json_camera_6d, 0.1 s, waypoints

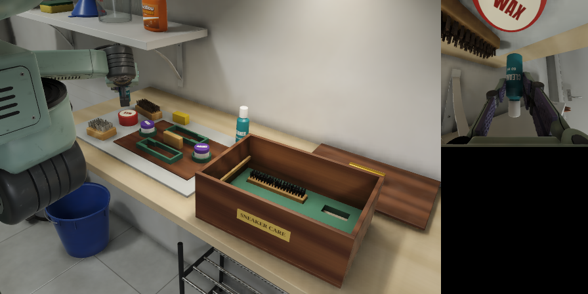R -292 -190 1057, -23 2 97, -97 10 -23, 30. Base. Camera 462, 3 -87 -49
{"arm": {"position": [-0.292, -0.190, 1.057], "rotation": [0.104, 0.995, 0.010, -0.967, 0.103, -0.234], "gripper": 0.030}, "base": [0.000, 0.000, 0.000]}

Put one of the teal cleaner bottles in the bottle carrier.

{"arm": {"position": [-0.261, -0.171, 0.964], "rotation": [0.150, 0.987, -0.061, -0.953, 0.129, -0.273], "gripper": 0.000}, "base": [0.000, 0.000, 0.001]}
